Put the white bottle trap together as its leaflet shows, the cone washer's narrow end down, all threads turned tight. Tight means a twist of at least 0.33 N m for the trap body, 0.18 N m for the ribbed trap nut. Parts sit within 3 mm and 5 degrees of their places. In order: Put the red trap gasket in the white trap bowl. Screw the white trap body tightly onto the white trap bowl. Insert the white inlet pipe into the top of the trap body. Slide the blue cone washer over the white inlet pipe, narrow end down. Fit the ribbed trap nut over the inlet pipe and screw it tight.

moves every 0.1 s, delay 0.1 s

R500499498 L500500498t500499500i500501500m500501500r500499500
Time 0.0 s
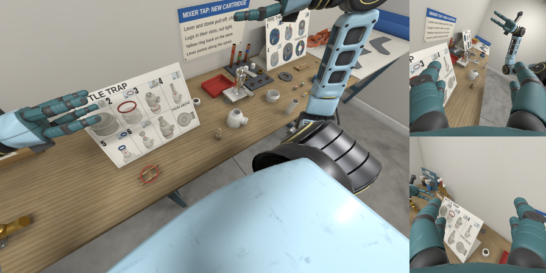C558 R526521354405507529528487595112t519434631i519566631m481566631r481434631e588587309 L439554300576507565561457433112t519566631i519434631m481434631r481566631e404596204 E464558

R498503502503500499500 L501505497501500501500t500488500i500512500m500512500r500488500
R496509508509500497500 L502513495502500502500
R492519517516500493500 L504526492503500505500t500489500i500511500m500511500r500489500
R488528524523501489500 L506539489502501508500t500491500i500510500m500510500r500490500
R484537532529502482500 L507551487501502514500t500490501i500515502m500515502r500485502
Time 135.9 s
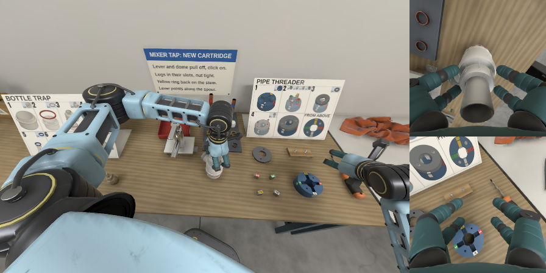C550 R623607305538571560584500446046t519469631i519531631m481531631r481469631e606603205 L514618314500600500541500409051t519534617i519466617m481466617r481534617e438559322 E525550

L499500499500426500500
L500499499500426500500
L500500499500426500500
L500500499500426500500
L499500499500427500500
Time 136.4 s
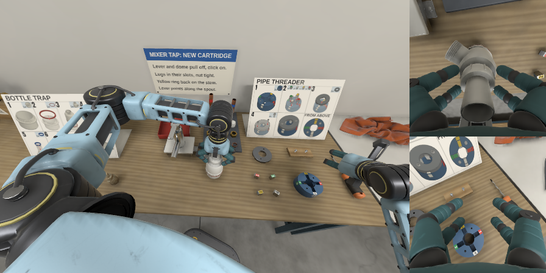C550 R623607305538571560584500446046t519469631i519531631m481531631r481469631e606603205 L514618314500600500600500492051t519534617i519466617m481466617r481534617e438560322 E525550

L499500499500427500500e500501500
L499500499500427500500
L499499500501426500500
L499499499500426500500
L499499499500430500500t500493494i500506494m500507494r500493494
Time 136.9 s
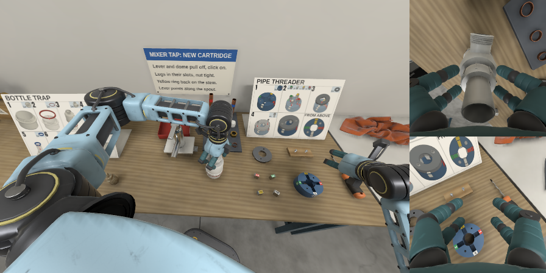C550 R623607305538571560584500446046t519469631i519531631m481531631r481469631e606603205 L514618314500600500564500577051t519534617i519466617m481466617r481534617e437561322 E525550

L499500499500450500500t500490492i500510492m500510492r500489492
L499500499500473500500t500490493i500510493m500510493r500490493
Lt500492497i500509496m500509496r500491496
Lt500498500i500505499m500505499r500496499
Lt500491496i500516493m500516493r500485493
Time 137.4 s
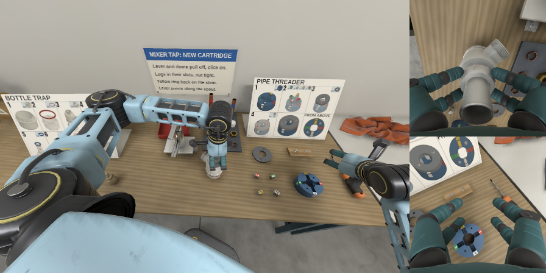C550 R623607305538571560584500446046t519469631i519531631m481531631r481469631e606603205 L514618314500600500493500600035t519525610i519474611m481474611r481525611e437562321 E525550

Lt500484490i500525484m500525484r500476484
Lt500482488i500526481m500526481r500474481
L500500500500501500500t500483489
L500505499500506500500t500484490r500476482
L500509499500514500500
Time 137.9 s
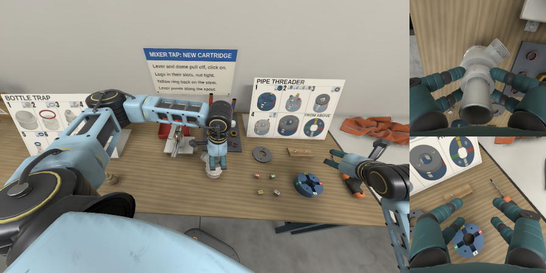C550 R623607305538571560584500446046t519469631i519531631m481531631r481469631e606603205 L514618314500600500493500600031t519523610i519476611m481476611r481523610e437562321 E525550

L499509499500533500500
L499509499500552500500
L498509499500566501500t500486491i500522484m500523484r500477484
L498509498500571501500t500486492i500521486m500521486r500478486e500496501
L498509498500573501500t500487492r500479486
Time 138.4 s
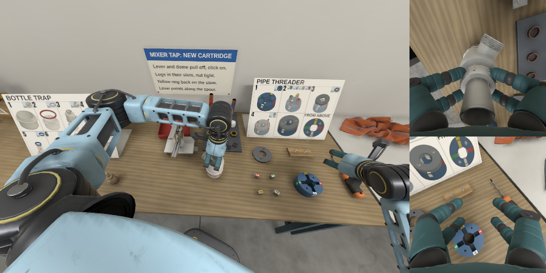C550 R623607306538571560584500446046t519469631i519531631m481531631r481469631e606603205 L514618315501600500532500595030t519523609i519477610m481477610r481524610e438562322 E525550

L498508497500573500500
L499508498500573500500t500486492r500478485
L499508498500573500500t500485491i500522485m500522485r500477484
L499509498500573500500
L498509498500573500500
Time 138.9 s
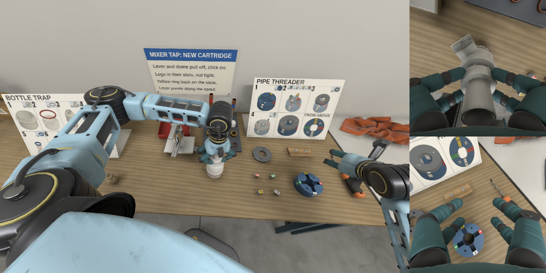C550 R623607306538571560584500446046t519469631i519531631m481531631r481469631e606603205 L514618315500600500600500510031t519524609i519477610m481477610r481524610e438560322 E525550

L497508498501573500500e500497500
L497508498501573500500e501497500
L497509498500573500500e501498500
L497509499500573500500e500498500
L497509499499573500500t500485491i500523484m500523484r500476483
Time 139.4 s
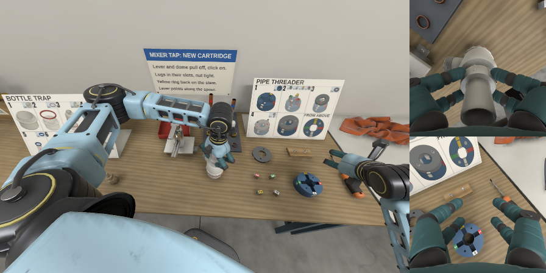C550 R623607306538571560584500446046t519469631i519531631m481531631r481469631e605603205 L514619315500600501558500419031t519524609i519477610m481477610r481524610e438558323 E525550

L497509499500573500500
L497509499499573500500
L497509499500573500500
L497509499499573500500
L496509499499573501500
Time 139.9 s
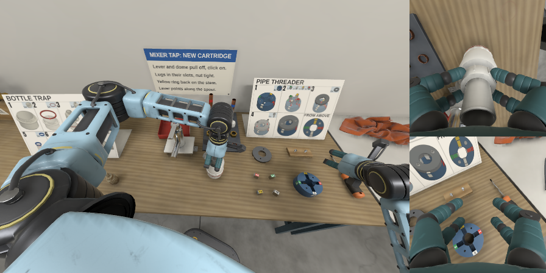C550 R623607306538571560584500446046t519469631i519531631m481531631r481469631e605603205 L514619315500600501469501405031t519524608i519477610m481477610r481523610e438557323 E525550

L496509499499572501500t500485491
L496509499500569501500
L496509499499549500500
L496509499499527501500m500524483
L496509499499510501500
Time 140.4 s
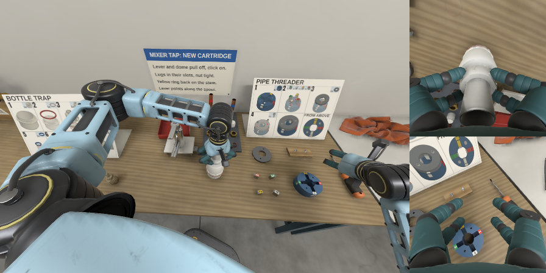C550 R623607306538571560584500446046t519469631i519531631m481531631r481469631e605603205 L514619315501600501401501484031t519523608i519477610m481477610r481523610e438556323 E525550

hold
hold
hold
L498503499t500492496i500513493m500513493r500487493
L499497499t500501500i500501500m500501500r500501500e503494501
L500496499t500501501i500498500m500498500r500502500e503495501
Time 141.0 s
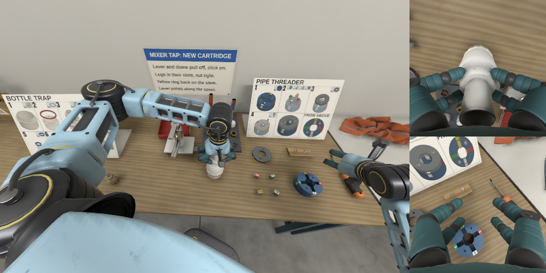C550 R623607306538571560584500446046t519469631i519531631m481531631r481469631e605603205 L514619315501600500400501492031t519524608i519476610m481476610r481523610e438556323 E525550

L499497499500496500500t500502502i500497501m500497501r500502501
L500498498500476500500t500508507i500492506m500491506r500508506
L499499498500453500500t500512509i500490508m500490508r500510508
L499499498500436500500i500490507m500490507r500510507
L499500499500429500500t500503502i500496503m500496503r500504503
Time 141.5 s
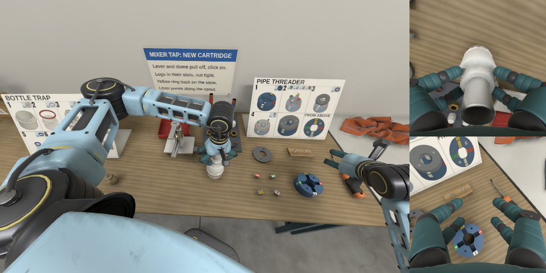C550 R623607305538571560584500446046t519469631i519531631m481531631r481469631e606603205 L515618314500600500404500471047t519532615i519469615m481469615r481531615e439555323 E525550

L499500500500427500500t500498499i500501500m500501500
L499500500500426500500r500498499e501501500
L499500499500426500500i500502499m500502499
L499500499500426500500
L500500499500426500500
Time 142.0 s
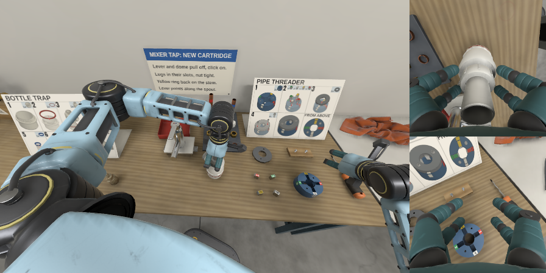C550 R623607305538571560584500446046t519469631i519531631m481531631r481469631e606603205 L514618314500600500467500405052t519534617i519466617m481466617r481535617e439556322 E525550

L499500499500426500500
L499500499500426500500
L499500499501426500500e500502500
L499500499501427500500
L500500499501427500500
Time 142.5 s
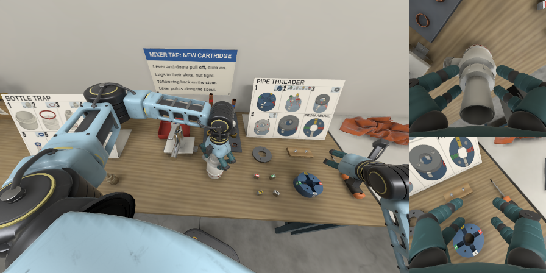C550 R623607305538571560584500446046t519469631i519531631m481531631r481469631e606603205 L514618314500600500575500434051t519534617i519466617m481466617r481534617e439558322 E525550

L500500499500427500500
L500500499500426500500
L499499500500426500500e500501500
L499499499500426500500
L499499499500426500500
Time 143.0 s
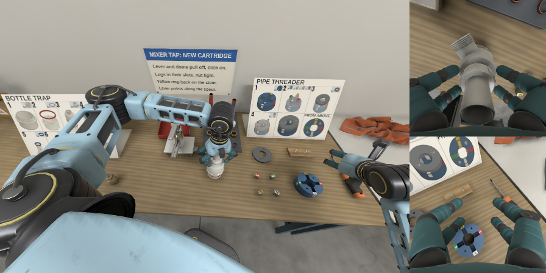C550 R623607305538571560584500446046t519469631i519531631m481531631r481469631e606603205 L515618314500600500594500534051t519534617i519466617m481466617r481534617e439559322 E525550

L499500499500426500500
L499500499500426500500
L499500500500430500500t500494494i500506494m500506494r500493494
L499500499500450500500t500490492i500510492m500510492r500490492
L499500499500473500500t500490493i500510493m500510493r500490493
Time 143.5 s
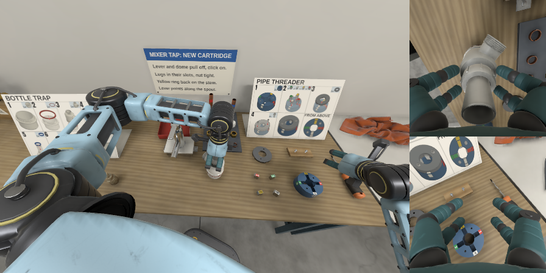C550 R623607305538571560584500446046t519469631i519531631m481531631r481469631e606603205 L515618314500600500516500599049t519532616i519467616m481467616r481533616e438561322 E525550

Lt500495498i500509496m500509496r500491496
Li500505499m500505499r500495499
Lt500490496i500516493m500516493r500485493
Lt500483489i500524484m500525484r500476484
Lt500482487i500526481m500526481r500474481
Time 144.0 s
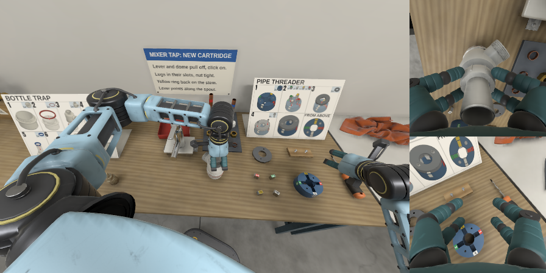C550 R623607305538571560584500446046t519469631i519531631m481531631r481469631e606603205 L514618314500600500492500600033t519525611i519475611m481475611r481525611e438561322 E525550

L499500500500501500500t500483488
L500504500500506500500t500485490
L500509499500514500500r500476482
L499510499500533500500e501500500
L499510498500552500500e500496501
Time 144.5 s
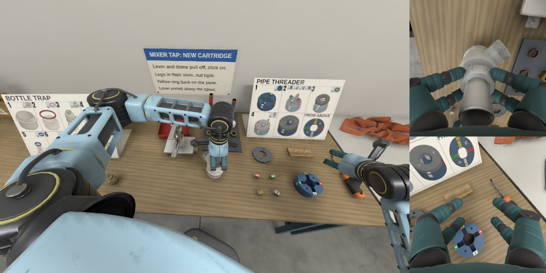C550 R623607305538571560584500446046t519469631i519531631m481531631r481469631e606603205 L515619315500600500498500600030t519523609i519477611m481476611r481524610e439562322 E525550

L499510498500566500500t500485491i500523484m500523484r500477484e500496501
L499510498500572501500
L499510498500573501500
L499510498500573501500
L499511498500573500500
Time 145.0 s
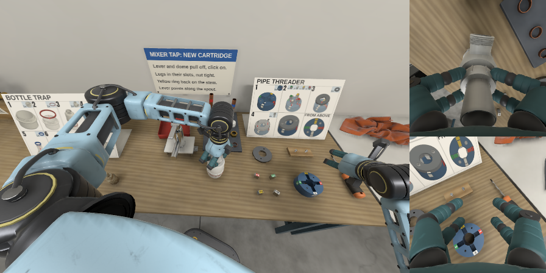C550 R623607306538571560584500446046t519469631i519531631m481531631r481469631e606603205 L515619315500600500575500566030t519524609i519477610m481477610r481524610e439559323 E525550

L499511497500573500500
L499511497500573500500
L499512497500573500500e503499500
L499512497500573500500e503499500
L499512497500573500500e503499500
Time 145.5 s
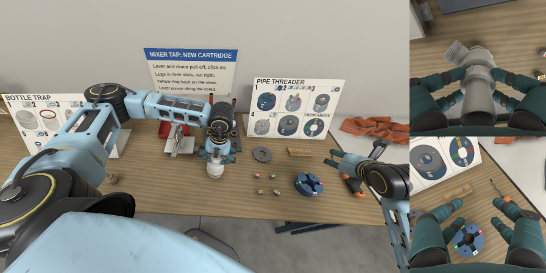C550 R623607306538571560584500446046t519469631i519531631m481531631r481469631e606603205 L515619315500600500595500469030t519524609i519477610m481477610r481524610e439558323 E525550

L498513497500573500500i500524484m500524484r500476484e502501500
L498513497500573500500e501501500
L498513497500573500500e501501500
L498514497500573501500
L498514497499573501500
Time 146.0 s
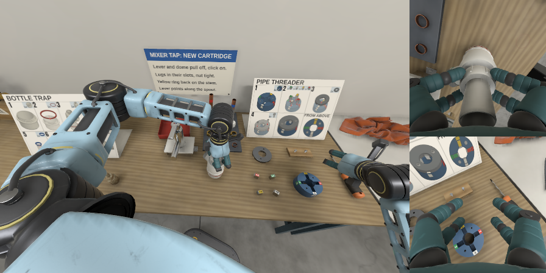C550 R623607306538571560584500446046t519469631i519531631m481531631r481469631e606603205 L515620315500600501531501405030t519523608i519477610m481477610r481523609e439556323 E525550

L498514497499573501500
L498515497499573501500
L498515497499573501500
L498516497499573501500
L498516498499569501500
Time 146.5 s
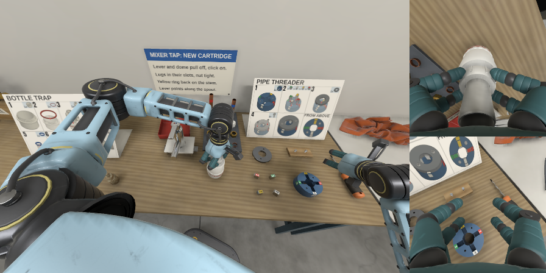C550 R623607306538571560584500446046t519469631i519531631m481531631r481469631e606603205 L515620315501600501426501433030t519523608i519477609m481476610r481523609e439555323 E525550

L498516498499550501500e503502500
Re499501501 L498516499499528501500
hold
hold
hold
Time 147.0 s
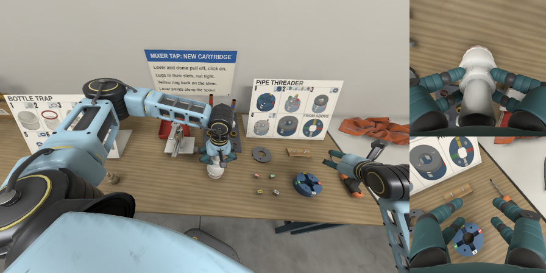C550 R623608306538570560584500446046t519469631i519531631m481531631r481469631e605604206 L515621316501600500401501490030t519523608i519477609m481477610r481523609e440556324 E525550

hold
L498506499
L499497499t500488494i500519489m500519488r500481489e502494501
L499496498t500496498i500507497m500507497r500493497
L499496498t500501500i500499500m500499500r500501500
L499497497t500502501i500498500m500498500r500502500
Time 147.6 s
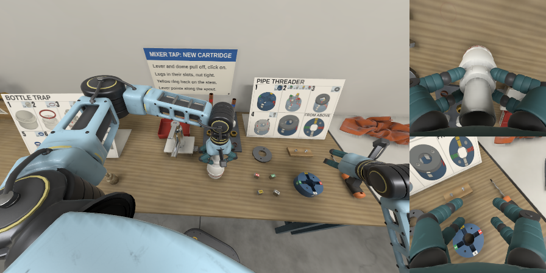C550 R623607306538571559584500446046t519469631i519531631m481531631r481469631e606603206 L515619315500600500400500491031t519523609i519476610m481476610r481524609e440553323 E525550

Lt500502502i500498501m500498501r500502501
Lt500510509i500491508m500491507r500510508
Lt500512509i500489508m500490507r500511508
hold
L499499500t500502501i500497502m500498502r500502502
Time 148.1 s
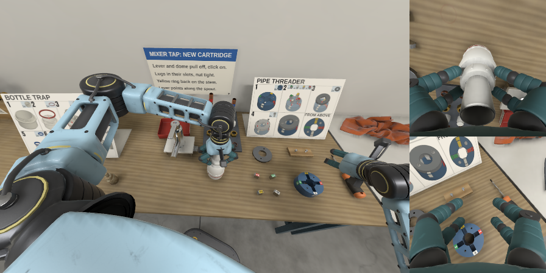C550 R623606305538571560584500446046t519469631i519531631m481531631r481469631e606603205 L515618314500600500400500492049t519533616i519468616m481468616r481532615e440552323 E525550

L499491500t500498499i500501500m500501500r500499500
L499481500t500497498i500502499r500498499
L499467499m500501499
L499456498501499500500t500504505i500494507m500494507r500506507
L499449494502490498500t500515514i500485514m500484514r500516514
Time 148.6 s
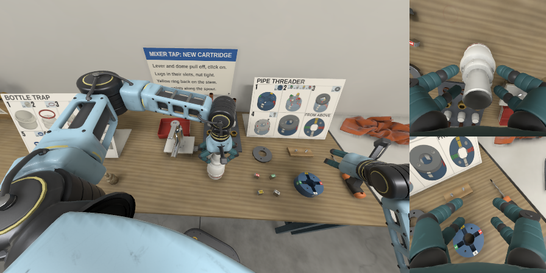C550 R623606305538571560584500446046t519469631i519531631m481531631r481469631e606603205 L515614314500600500400500492052t519534617i519465618m481466617r481534617e439550323 E525550

L499448486503479496500t500522514i500480513m500480513r500520513
L499449472503467494500i500483508m500483508r500517508
L499452458504459492500t500511502i500489502m500489502r500512502
L499458450503457491500t500504500m500494501r500506501e505471496
L499467450502460491500
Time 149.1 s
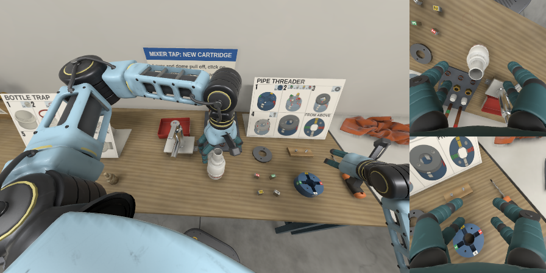C550 R623606305538571560584500446046t519469631i519531631m481531631r481469631e606603205 L515591307506600505408507462095t519556631i519445631m481445631r481555631e438541321 E525550

L498477457501468492500
L497485467500476494500i500499500
L496493479500486496500
hold
hold
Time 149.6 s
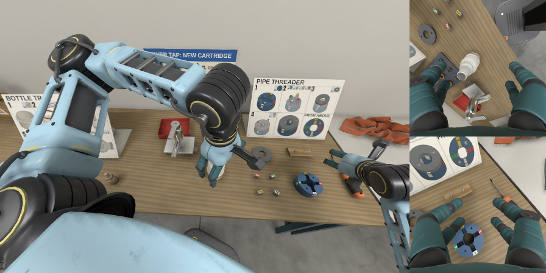C550 R623607306538571560584500446046t519469631i519531631m481531631r481469631e605603205 L515582292512599512434517427099t519558631i519442631m481442631r481558631e441533320 E525550

L499500499
hold
hold
hold
hold
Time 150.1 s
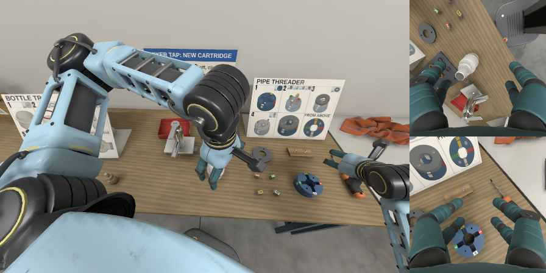C550 R623607305538571560584500446046t519469631i519531631m481531631r481469631e605603205 L515582290513598512436518425100t519558631i519442631m481442631r481558631e441532320 E525550

hold
hold
hold
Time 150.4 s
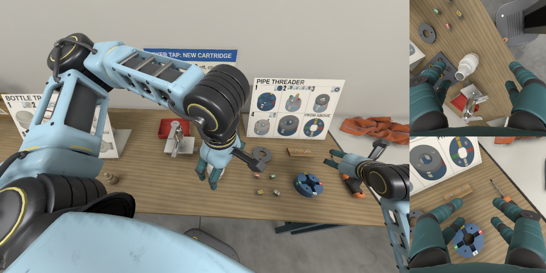C550 R623607305538571560584500446046t519469631i519531631m481531631r481469631e605603205 L515582290513598512436518425100t519558631i519442631m481442631r481558631e441533320 E525550

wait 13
L499499499
done
